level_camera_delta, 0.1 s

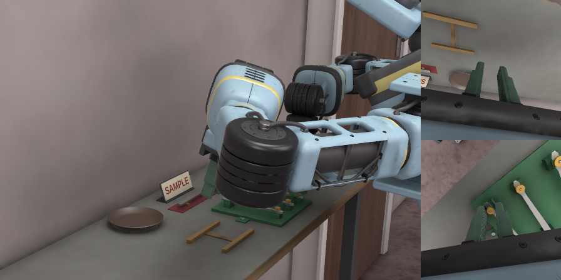R 212 530 1492, 0 100 0, -83 0 -56, 17. L 15 428 1199, -27 96 11, -50 -4 -86, 24. Base. Camera 570, 1 27 96, 100 -3 0

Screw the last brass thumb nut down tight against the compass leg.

R500501500500442500500 L500500500 B500500500
